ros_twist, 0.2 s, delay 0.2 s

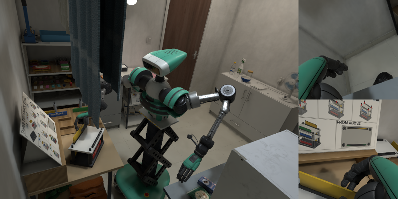R 541 -146 179, 31 21 -93, 67 -74 5, 15, tips 15 32 124, 24 62 125, 6 62 125, -10 41 64, -22 40 57. L 171 482 151, -5 0 -100, -100 -1 5, 96, tips 15 12 123, 21 -106 124, 4 -106 125, -13 -107 122, -28 -104 102. Base. Camera 907 877 1014, -60 -65 -47, -77 62 13

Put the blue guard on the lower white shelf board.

right_twist: {linear: {x: -0.003, y: -0.014, z: 0.073}, angular: {x: 0.00, y: 0.00, z: 0.00}}
right_gripper: {position: 0.015}
right_thumb: {thumb_x: 0.000, thumb_y: 0.000, thumb_z: 0.000}
right_index: {index_x: 0.000, index_y: 0.000, index_z: 0.000}
right_middle: {middle_x: 0.000, middle_y: 0.000, middle_z: 0.000}
right_ring: {ring_x: 0.000, ring_y: -0.005, ring_z: 0.000}
right_little: {little_x: 0.000, little_y: 0.000, little_z: 0.000}
left_twist: {linear: {x: 0.000, y: 0.000, z: 0.000}, angular: {x: 0.00, y: 0.00, z: 0.00}}
left_gripper: {position: 0.096}
left_thumb: {thumb_x: 0.000, thumb_y: 0.000, thumb_z: 0.000}
left_index: {index_x: 0.000, index_y: 0.000, index_z: 0.000}
left_middle: {middle_x: 0.000, middle_y: 0.000, middle_z: 0.000}
left_ring: {ring_x: 0.000, ring_y: 0.000, ring_z: 0.000}
left_little: {little_x: 0.000, little_y: 0.000, little_z: 0.000}
cmd_vel: {linear: {x: 0.000, y: 0.000}, angular: {z: 0.00}}
